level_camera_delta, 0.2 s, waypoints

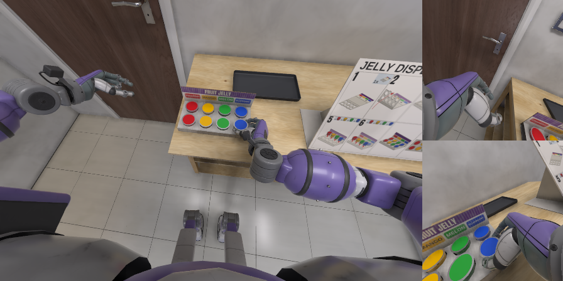R 119 463 285, -47 66 59, 78 0 63, 31, tips 15 14 124, 15 76 125, 7 45 63, -10 43 56. L -283 362 371, 76 61 22, 34 -8 -94, 22, tips 15 -21 124, 15 -73 125, 7 -43 74, -10 -41 66. Base. Head 3 65. Camera 504, 0 90 43, 100 0 0

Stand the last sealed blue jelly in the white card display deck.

R500500500500500500501t499499500i500501500m500500500r500498500 L500500500500500500501t500500500i500500500m500499500r500500500
